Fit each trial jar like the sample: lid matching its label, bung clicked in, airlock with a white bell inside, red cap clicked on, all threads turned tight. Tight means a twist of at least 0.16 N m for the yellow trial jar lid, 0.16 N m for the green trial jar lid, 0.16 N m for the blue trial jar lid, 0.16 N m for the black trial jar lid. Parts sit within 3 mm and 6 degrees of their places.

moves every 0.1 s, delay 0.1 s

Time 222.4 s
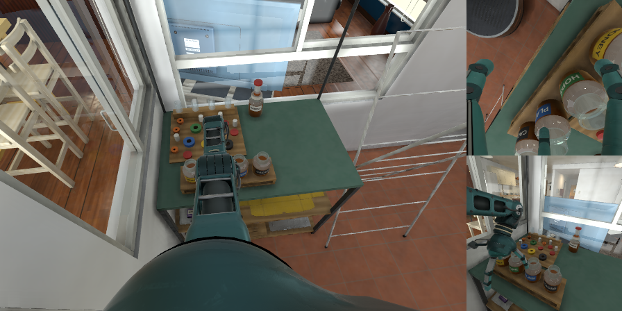C555 R492696362500600500479500598148t500416653i573542653m427542653e495613318 E488555

hold
R498496501499499500500t500506500i495497500m505497500
R495489503498497500500t500512500i490494500m510494500
R492482506498495500500t500511500i490494500m510494500
R490477509498493501500t500509500i491495500m509495500e492471515
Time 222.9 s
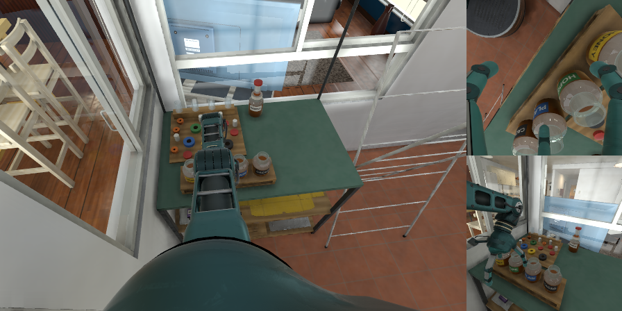C555 R490692363500600498475502597130t500426653i564537653m436537653e493609321 E488555

R490474514500489503500t500506500i491495500m509495500e492463518
R492474521503484506500t500505500i491495500m509495500e495469513
R494479526506480508500t500505500i491495500m509495500e498483506
R497484529509479508500t500507500i491495500m509495500e501501500
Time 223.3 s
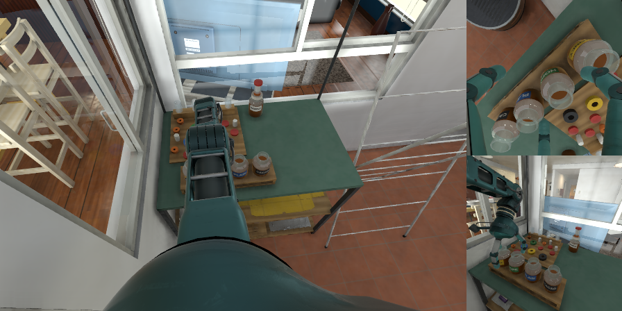C555 R486681372492600501453495588110t500434653i553531653m447531653e491596327 E488555

R498487529510478508500t500508500i491495500m509495500e503507497
R499491527511477507500t500508500i490494500m510494500e503506499
R499493526511476506500t500508500i496498500m504498500e503506497
R499494523510476504500t500508500i496498500m504498500
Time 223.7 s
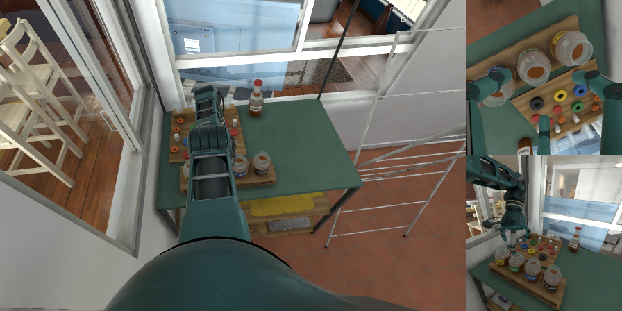C555 R485676384478597511427476565088t500443653i543525653m457525653e493599326 E488555

R499495520510476503500t500508500i497498500m503498500
R499494518510476502500t500503500i499500500m501500500
R499496515510476500500t500509499i485491497m515491497
R498496513509475499500t500502500i499499500m501499500
